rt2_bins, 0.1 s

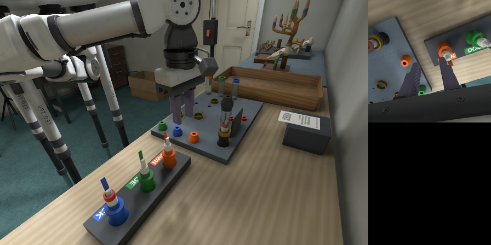R 728 -28 174, 0 -1 -100, -12 -99 1, 33. Camera 947 -325 387, -50 68 -54, 82 57 -4

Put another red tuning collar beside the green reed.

0 130 147 126 128 128 130 179
